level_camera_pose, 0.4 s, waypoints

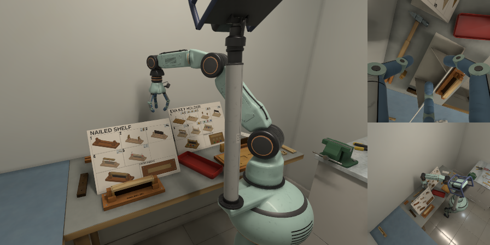R -145 322 1089, 0 100 2, 38 2 -93, 60, tips 0 -38 146, 32 19 146, -33 20 147. Base. Camera 634, 0 35 94, 100 0 0
R464581522500600502538502407060t500500500i500500500m500500500 B500500500

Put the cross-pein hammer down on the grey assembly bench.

R476577500500600500538500407060 B499500500
